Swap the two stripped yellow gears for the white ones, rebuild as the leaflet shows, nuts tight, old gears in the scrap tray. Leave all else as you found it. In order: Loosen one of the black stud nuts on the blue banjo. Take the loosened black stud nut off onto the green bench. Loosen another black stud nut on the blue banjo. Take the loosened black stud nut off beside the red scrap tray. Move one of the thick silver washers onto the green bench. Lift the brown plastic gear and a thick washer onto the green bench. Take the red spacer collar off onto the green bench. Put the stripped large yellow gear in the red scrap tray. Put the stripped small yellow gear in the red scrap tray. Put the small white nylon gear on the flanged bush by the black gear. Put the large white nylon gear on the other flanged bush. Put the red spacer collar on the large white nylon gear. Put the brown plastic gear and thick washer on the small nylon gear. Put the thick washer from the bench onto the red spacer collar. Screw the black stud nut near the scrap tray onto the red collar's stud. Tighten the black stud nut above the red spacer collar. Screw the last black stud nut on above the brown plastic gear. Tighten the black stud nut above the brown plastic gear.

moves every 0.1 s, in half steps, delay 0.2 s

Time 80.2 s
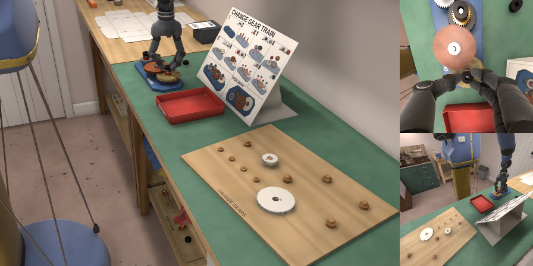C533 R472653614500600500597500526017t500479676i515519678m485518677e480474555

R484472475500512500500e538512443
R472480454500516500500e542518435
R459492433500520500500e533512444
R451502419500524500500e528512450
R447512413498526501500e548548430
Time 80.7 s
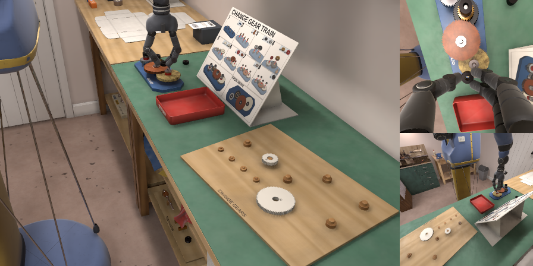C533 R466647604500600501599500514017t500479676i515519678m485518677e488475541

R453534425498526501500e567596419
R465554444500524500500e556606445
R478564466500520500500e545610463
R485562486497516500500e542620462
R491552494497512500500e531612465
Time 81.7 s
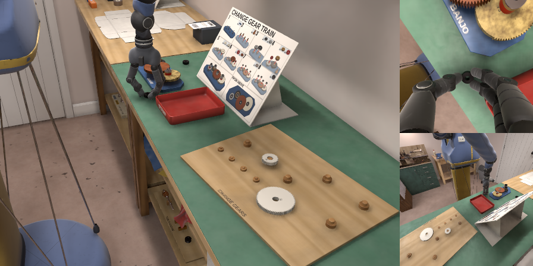C533 R455669585500600500599500484017t500479676i515519678m485518677e506514520

hold
hold
Rt500505498i500496498m500497499
Rt500501500i500499500m500499500
Rt500499500i500502500m500502500
Rt500497500i500503500m500503500
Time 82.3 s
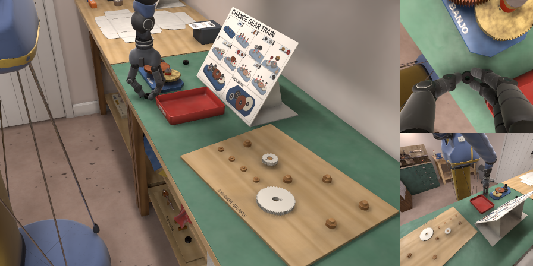C533 R455669585500600500599500484017t500479676i515519678m485519677e506514520

Rt500496500i500504500m500504500
Rt500494500i500507500m500506500
Rt500494500i500508500
Rt500495500i500508501m500504501
Rt500498500i500506501
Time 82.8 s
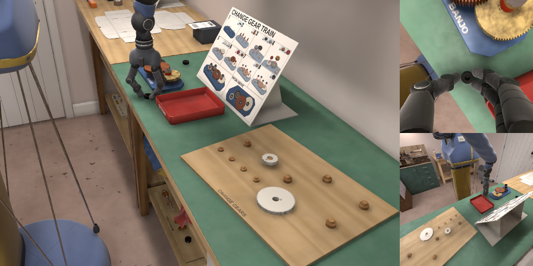C533 R455669585500600500599500484028t500473676i515524677m485524677e506514520

Rt500501500
Rt500501500m500502501
hold
R498496501i500501501
R498490501m500502501
R497484502i500498500m500501500
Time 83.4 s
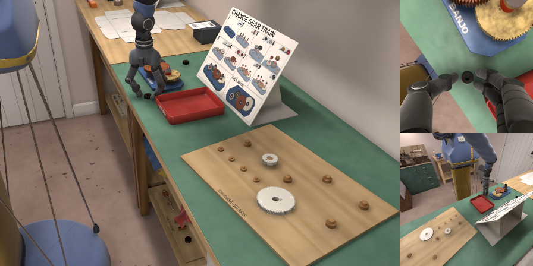C533 R455669585500600500599500484035t500471676i515530678m485527678e506514520

R497474502
R498468501500510500500i500497499
R498464501500528500500
R500454507500550500500i500499500m500499500
R506442515497570500500e500472483
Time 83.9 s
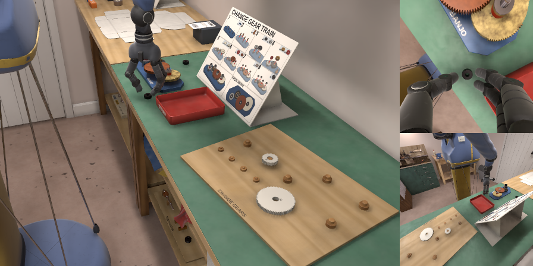C533 R455662585500600501597500474034t500471676i515528678m485528678e506510518

R513442528498580501500e496472491
R520448542498584501500
R527460554498586501500
R532478561498588501500
R534490564500588500500
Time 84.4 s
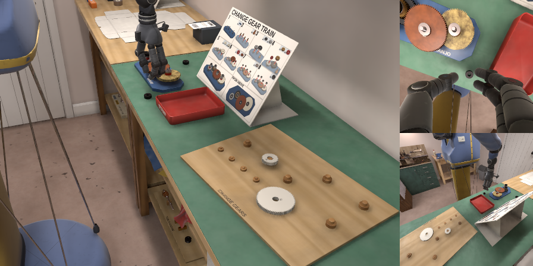C533 R460648594500600500552501415034t500471676i515528678m485527678e505504516

R534496564499586498500e499524526
R533496563499582498500e497524530
R528498559500576500500e498526524
R521504546500566500500e500532517
R513516528500550500500e501534512
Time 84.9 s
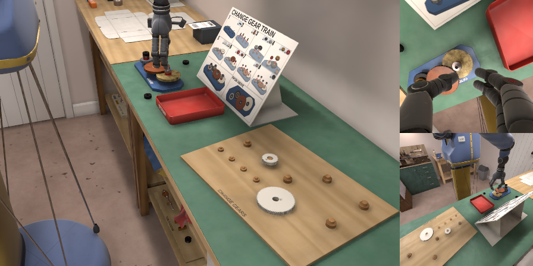C533 R470647611499600500474500403034t500471676i515528678m485527678e505511523

R505520514500532497500e501530509
R501516504
R500508503502502499500
hold
hold
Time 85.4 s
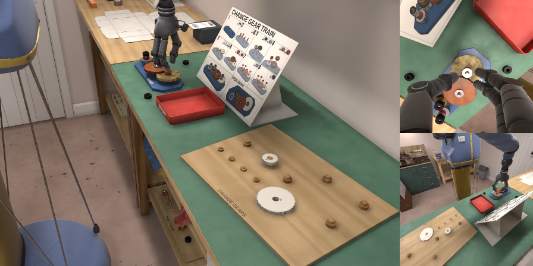C533 R472651615500600500450500414034t500471676i515528678m485527678e505517525

hold
R497510502
R497522502
R497524502
R498518501
R497516500
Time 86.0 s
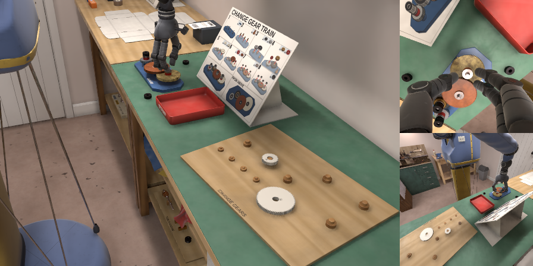C533 R472655615500600500450500413034t500471676i515528678m485527678e505520526

R496512501
hold
hold
R498498501
hold
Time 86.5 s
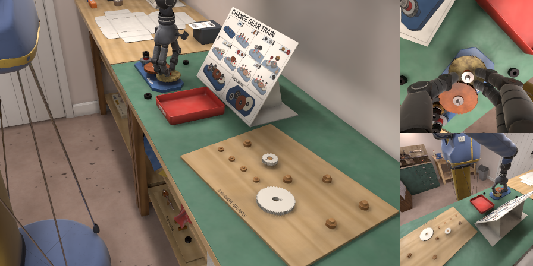C533 R472658615500600501450501413034t500471676i515528678m485527678e505522526

Rt500503500i500496500m500496500
Rt500511500i500488500m500488500
Rt500511500i500488500m500488500
Rt500501500i500499500m500499500
Rt500501499i500498499m500499499
Rt500505497i500496497m500497497
Rt500507498i500495498m500495498
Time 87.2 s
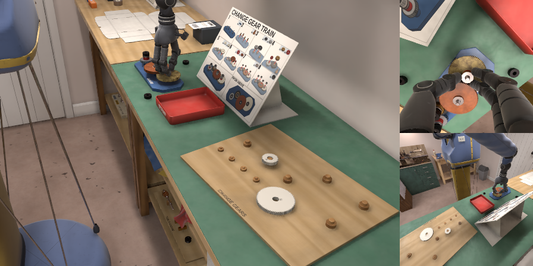C533 R472658615500600501450501413020t500477677i515521679m485520679e505522526

R497492502
R497486502t500506498i500494498m500495499
R498476501
R497468500
R495464496497500500500
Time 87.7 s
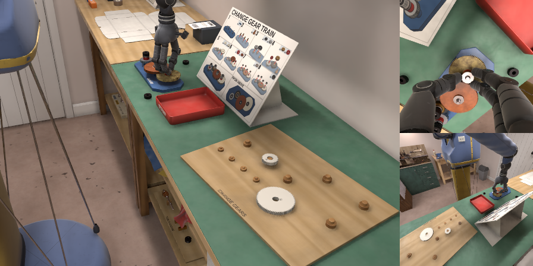C533 R472656615500600501450501413018t500479676i515520678m485519678e505520525

R490464490
R479468471
R469476446e508480460
R460488428e511488450
R454494420e513498443
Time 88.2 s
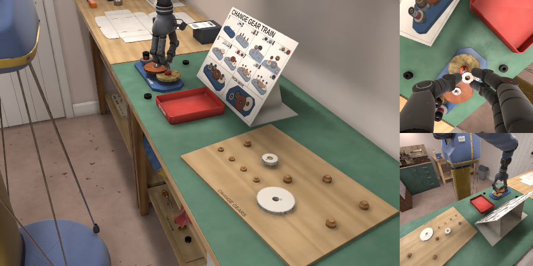C533 R469648610500600500450500413017t500479676i515520678m485518678e506514520

R455500424e510502453
R459506433e510506459
R467518447e508516470
R477530465
R487534482
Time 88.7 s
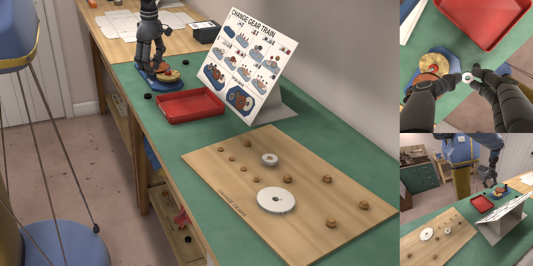C533 R458648590501600500450501413017t500479676i515520678m485518678e508514509

R493532493
R496522498
R498512501
R497504502
hold
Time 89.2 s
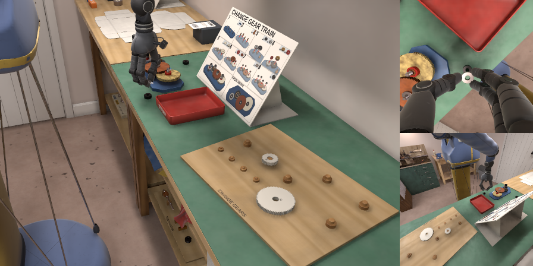C533 R456656586500600500450500413017t500479676i515520678m485518678e509521508

hold
hold
R497514500
R497528500
R496532501
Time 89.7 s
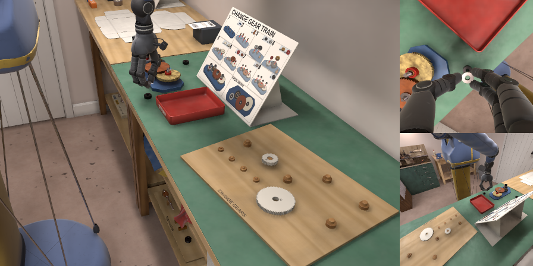C533 R455658586500600500450500413017t500479676i515520678m485518678e509522509

R497528502502502499500
R497526502
R497522500500500500500
R497516500e502512499
R498510501e500504500
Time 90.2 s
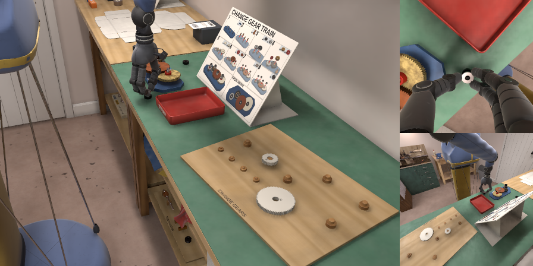C533 R455666586500600500449500414017t500479676i515520678m485518678e509529509

R497504502
hold
hold
hold
Rt500505499i500496499m500497499
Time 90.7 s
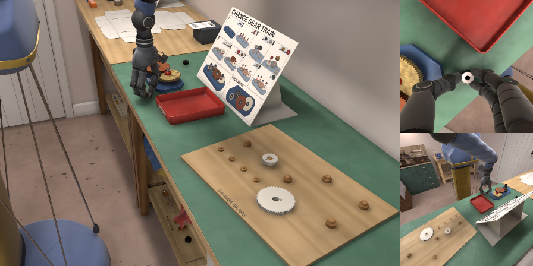C533 R455668585500600500450500414017t500479676i515519677m485518678e509530510

Rt500502500i500499500m500499500
Rt500499500i500501500m500501500
Rt500498500i500502500m500502500
Rt500497500i500503500m500503500
Rt500496500i500504500m500504500
Rt500488500i500512500m500514500
Rt500483500i500517500m500519500
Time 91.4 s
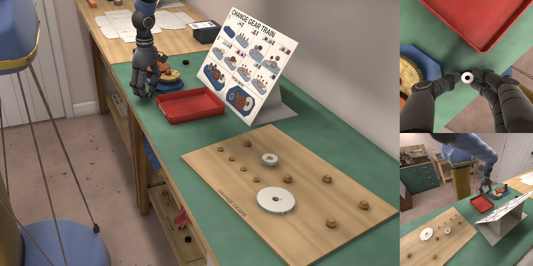C533 R455668586500600500450500414023t500476676i515522678m485521678e509530510

hold
hold
hold
hold
hold
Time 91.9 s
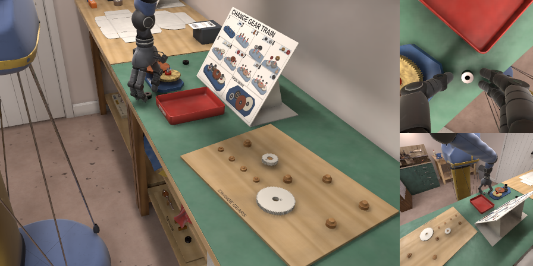C533 R455668586500600500450500414059t500459676i515540678m485540678e509530510

hold
R498496501
R498492501
R498486501
R497478502
R497472502
R497464502500502500500
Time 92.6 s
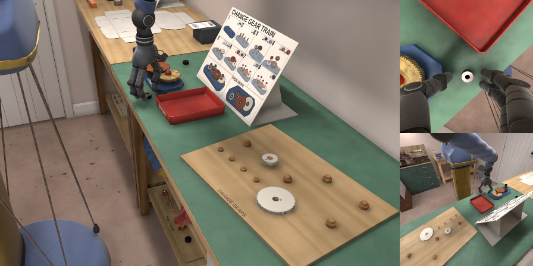C533 R455665586500600500450500414059t500459676i515540678m485541678e509528509

R497456507500504500500
R501440522500506500500
R502430543500508500500
R505444578498510501500e487462551
R507466606498510501500e482478577
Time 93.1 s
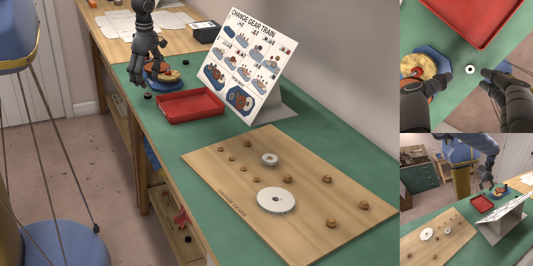C533 R456651591500600501446501416059t500459676i515540678m485541678e508518510

R506484614500510500500
R505496603500510500500
R506498587500508500500
R505500573502506499500
R502508550502506499500
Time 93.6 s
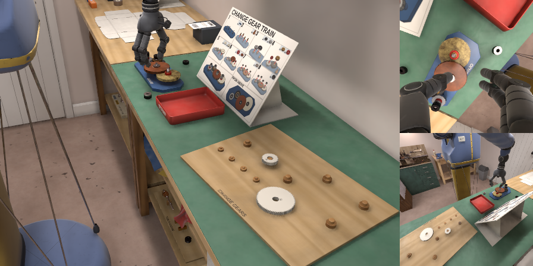C533 R459647618499600499438499422059t500459676i515540678m485541678e503516532

R499518533
R500518517500502497500
R499514506
R497508500502500499500
R497502500
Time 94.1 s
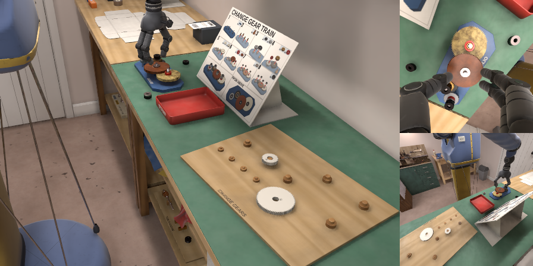C533 R460651626500600499435499424059t500458676i515540678m485541678e501520539

hold
hold
R496500501t500491500i500509500m500508500
R496504501t500483500i500517500m500517500
R498510501t500476500i500524500m500523500
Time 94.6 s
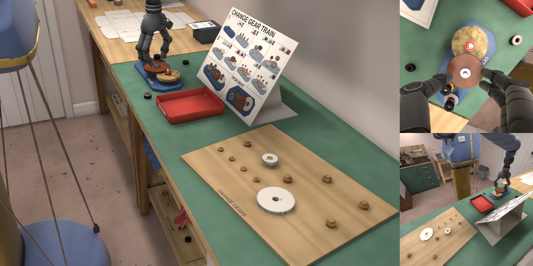C533 R460652626500600500436500423063t500456676i515542678m485542678e501521539

R498516501i500518500m500518500
R498520501e500512503
R497520502e500514503
R497518502e500514503
R497514500
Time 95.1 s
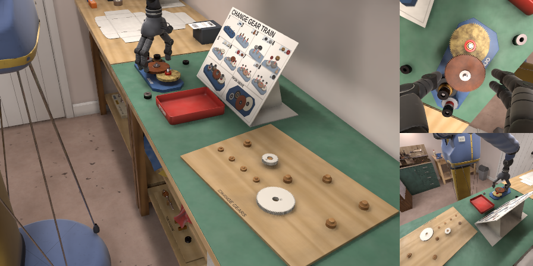C533 R460657626500600500436500423110t500433676i515565678m485566678e501524539

R497512500
R497510500
hold
R498500501
hold
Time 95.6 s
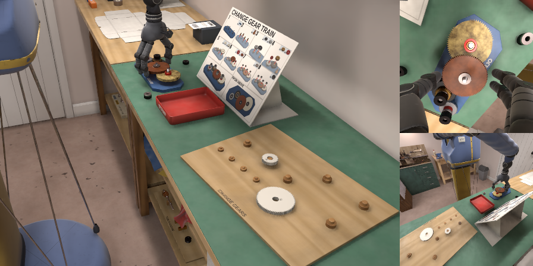C533 R460660626500600500436500423110t500433676i515566678m485566678e501526540

hold
Rt500507500i500496500m500497500
Rt500515500i500488500m500489500
Rt500513500m500489500
Rt500496500i500490500m500489500
Rt500499500i500502500m500502500
Rt500506500i500499500m500501500
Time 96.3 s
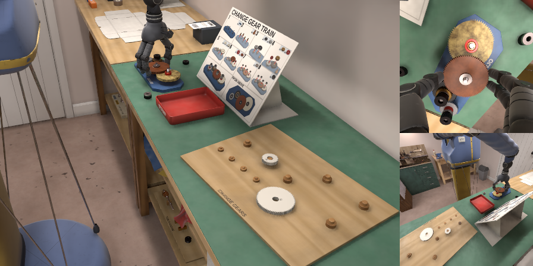C533 R460660626500600500436500423094t500439677i515555678m485556678e501526540

Rt500513500i500495500m500496500
Rt500513500i500493500m500494500
Rt500517499i500488499m500489499
Rt500517499i500488499m500489499
R494496499
R496488501
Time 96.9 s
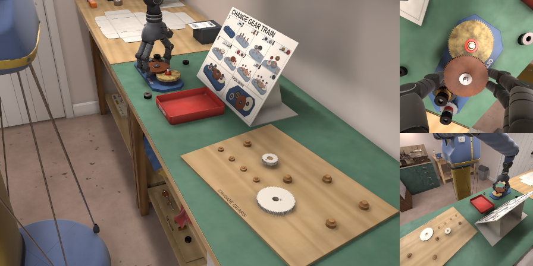C533 R460660626500600500436500423091t500440676i515554678m485554678e501526540

R497478500
R496460498500502500500
R498448501
R509450516
R520458535
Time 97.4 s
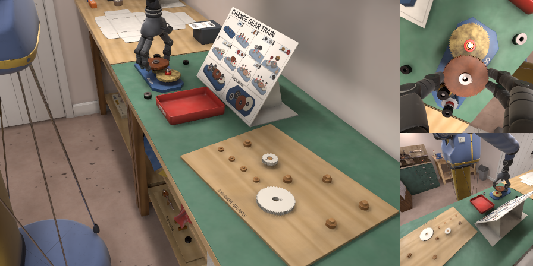C533 R460652626500600500435500424091t500441676i515554678m485554678e501521538

R539476561
R555490583e477496551
R567496597e473500559
R571500602e470510564
R564514592e466520566
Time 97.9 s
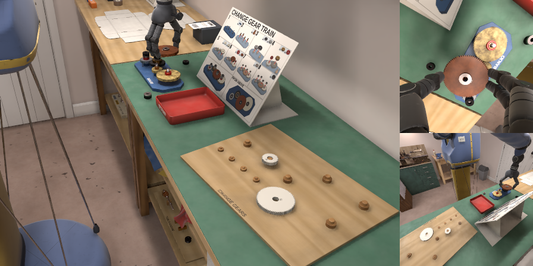C533 R473647644499600500435499424091t500441676i515554678m485555678e496517549

R553526577
R538542556
R522556534
R511556515
R504544505
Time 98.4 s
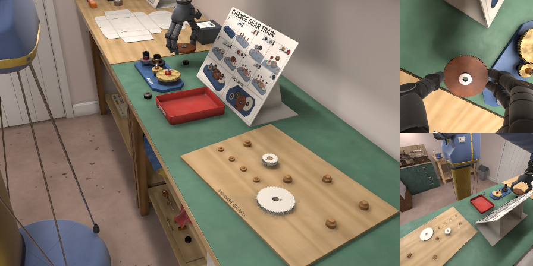C533 R486657663499600499435499424091t500441676i515554678m485555678e488526564

R500530500
R497516500
R496508498
hold
hold
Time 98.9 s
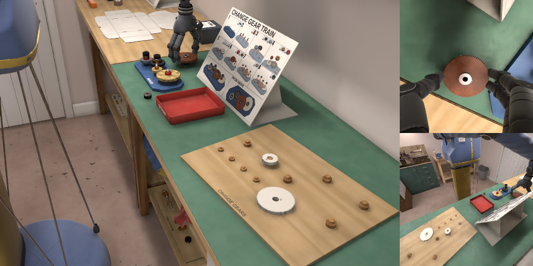C533 R487665663500600500435500424091t500441676i515554678m485555678e488532566

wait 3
R500498500
R500500500
R498502501500498500500
R498506501
R499508498
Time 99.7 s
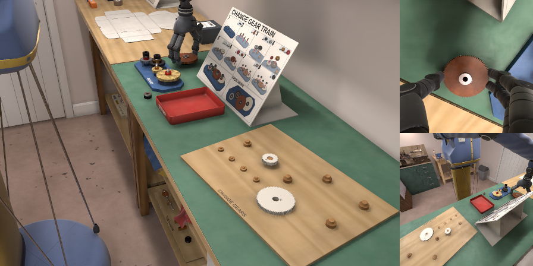C533 R487665663500600500435500424091t500441676i515554678m485555678e488532566

R499508498
R499506498
R497496500
hold
hold
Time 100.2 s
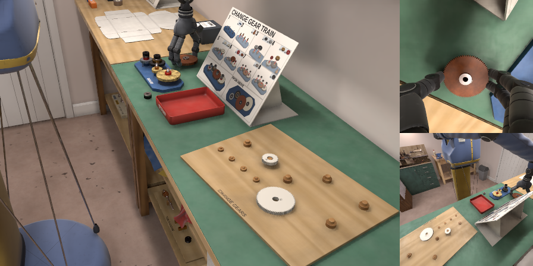C533 R487667663500600500436500424091t500441676i515555678m485555678e487533566

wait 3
R499498498t500510500i500492500m500493500
Rt500502500i500498500m500498500
Rt500499500i500501500m500501500
R497494500t500498500i500502500m500502500
R497480500t500497500i500503500m500504500
R499464498t500495500i500506500m500506500
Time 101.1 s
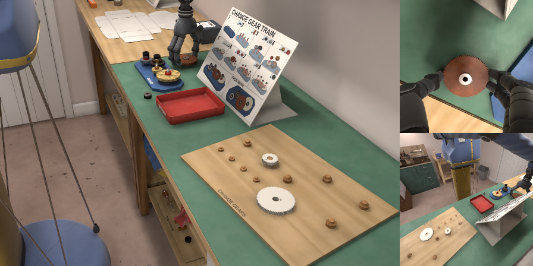C533 R487667663500600500436500424094t500439676i515556678m485556678e487533566

R499454498i500507500m500507500
R497450500t500498500
R498454501m500502500
R499460498
R497468500
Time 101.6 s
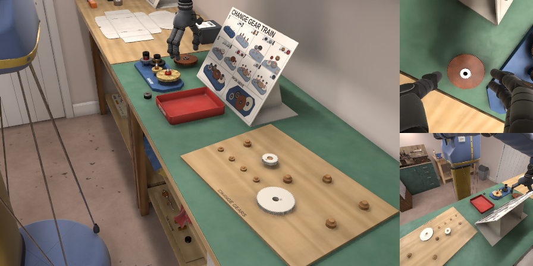C533 R487656664500600500436500424106t500435676i515563678m485564678e489526564

R497474500
R497484500
hold
hold
hold
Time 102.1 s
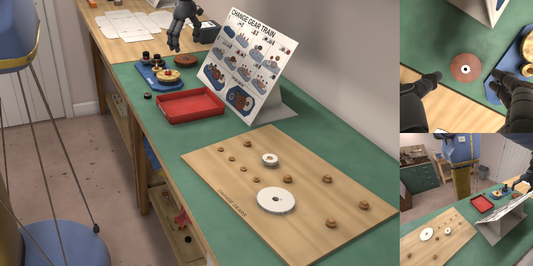C533 R487650663500600500436500424106t500435676i515564678m485564678e489522563

Rt500496501i500504501m500504501
Rt500487503i500513502m500513502
Rt500481502i500516502m500517502
Rt500479499i500520499m500520499
Ri500514498m500514498
Rt500493498
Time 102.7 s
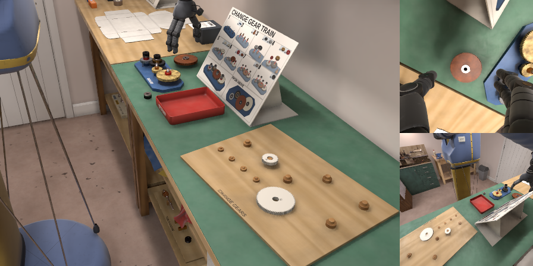C533 R487650663500600500436500424146t500415678i515583680m485583680e489522563

hold
hold
R494486482t500504500i500496500m500496500
R488476459t500513500i500488500m500488500
R480480431t500512500i500488500m500488500
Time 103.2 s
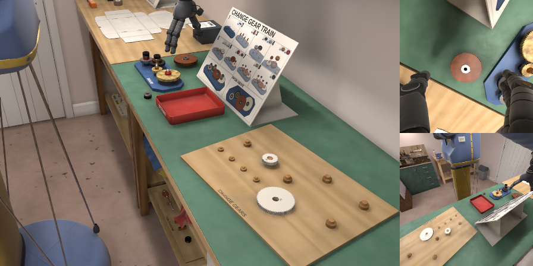C533 R487649662500600500435500424152t500409677i515589678m485589678e490522562

R472492407500500500500t500510500i500489500m500489500
R468496390t500507500i500489500m500489500e541486416
R465498383t500506500i500489500m500489500
R465498387t500506500i500489500m500489500
R469500399t500507500i500489500m500489500
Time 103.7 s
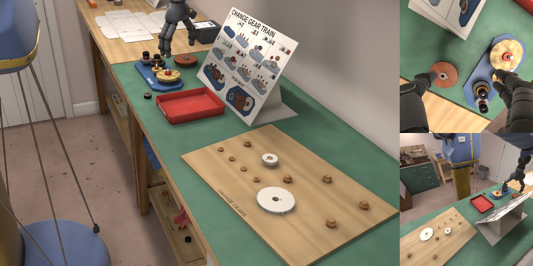C533 R479647637501600501435502424121t500426677i515569678m485569679e500517540

R474504416t500507500i500489500m500489500
R477510430t500508500i500489500m500489500
R486524456t500509500i500489500m500489500
R492534481t500509500i500488496m500489496e504520495
R495528494t500509500i500488491m500488491
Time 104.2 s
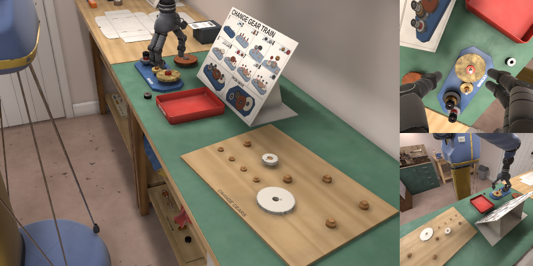C533 R473650615501600501436501423092t500437677i515552678m485552678e506518524

R497516500t500509500i500487484m500488485
R498508501t500509499i500489486m500488486
Rt500511492i500490491m500490491
Rt500512487i500497497m500496496
Rt500512484i500495499m500497499
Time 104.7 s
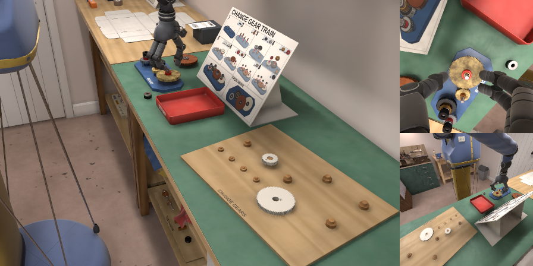C533 R473655614500600500436500424057t500453675i515532661m485532661e506520524

Rt500511489i500497500m500497500
Rt500508494m500497500
R497498502t500503501m500499500
Ri500494498m500495498
Rt500495501i500499500m500499500
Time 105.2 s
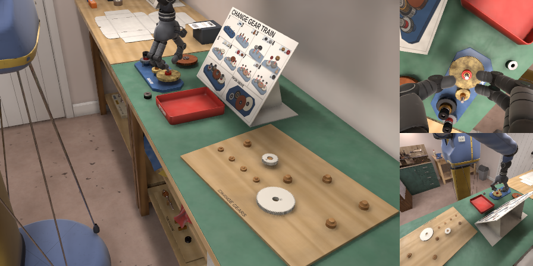C533 R472655614500600500436500424037t500469659i515528660m485528660e506521524

Rt500505498i500499500m500499500
Rt500504498i500503501m500502501
hold
R497506502
R495518504
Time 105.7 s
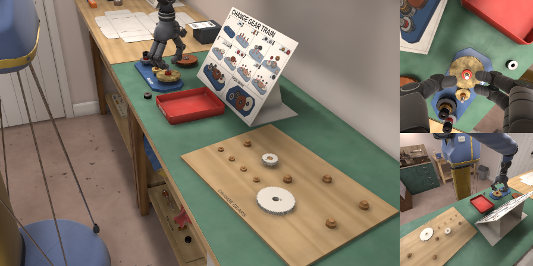C533 R472655614500600500436500423033t500471659i515527660m485527660e506521524

R494526502
R496526501
R497520502
R498516501
R497510500
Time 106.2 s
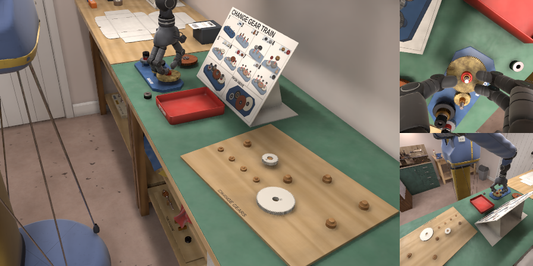C533 R472661615500600500436500423034t500471659i515527660m485527660e505525526

hold
hold
hold
Rt500508500i500492500m500492500
Rt500512500i500488500m500488500
Rt500511500i500488500m500488500
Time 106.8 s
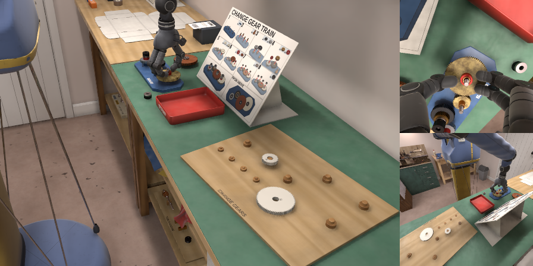C533 R472663614500600500436500423030t500473659i515526660m485526660e505526526

Rt500504500i500495500m500495500
Rt500496499i500499499m500500499
Rt500498498i500498498m500498498
Rt500501498i500496498m500497498
Rt500505497i500494498m500495498
